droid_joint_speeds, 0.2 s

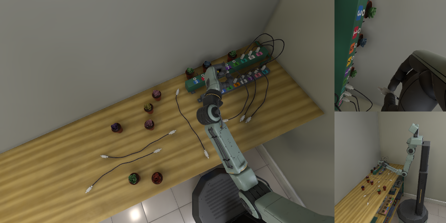R joints -1 7 106 -62 -55 -24, 647 -196 196, 11 -97 -22, 99 10 8, 0, tips 22 42 129, 25 66 131, 8 54 76, -14 52 68. Torso joints 691. Base. Camera 347 191 840, 38 -8 -92, -45 -88 -11

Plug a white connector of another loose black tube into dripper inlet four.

[0.45, 0.31, -0.46, 0.50, 0.30, -0.27, 1.00, 0.000, 0.000, 0.000, 0.000, 0.000, 0.000, 0.000, 0.000, 0.000, 0.000, 0.000, 0.000, 0.000, 0.000, 0.000, 0.00]
